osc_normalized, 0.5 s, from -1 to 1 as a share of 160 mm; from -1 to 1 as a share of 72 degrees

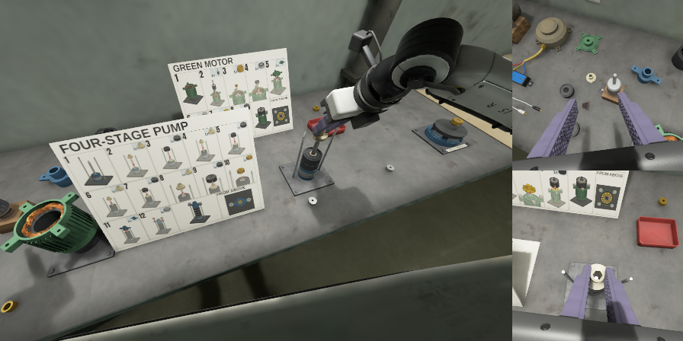R 497 -246 210, 51 7 -86, 13 -99 0, 21. L 359 610 330, 44 37 -82, 65 -76 0, 63. Base. Camera 144 -12 529, 60 -10 -79, -16 -99 0

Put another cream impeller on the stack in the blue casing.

[0.000, 0.002, -0.172, 0.000, 0.000, 0.000, 1.00, 0.000, 0.000, 0.000, 0.000, 0.000, 0.000, 0.01, 0.000, 0.000, 0.000]
